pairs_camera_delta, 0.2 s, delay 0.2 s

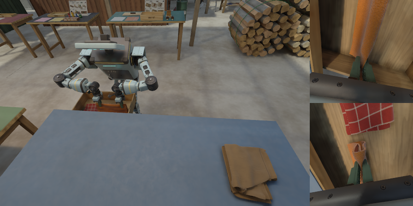R -520 20 1350, 2 78 62, 9 -62 78, 7. L -307 32 1331, 10 80 59, 11 -60 79, 8. Base. Camera 1736, -4 -69 -72

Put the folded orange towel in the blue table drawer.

R: position x=+4 y=-1 z=+44 rotation rx=-3.1 ry=-0.1 rz=+0.3 grip=-3 | L: position x=+4 y=+0 z=+44 rotation rx=-3.1 ry=+0.0 rz=+0.1 grip=-1 | base forward=+0 left=+0 turn_left=+0.0
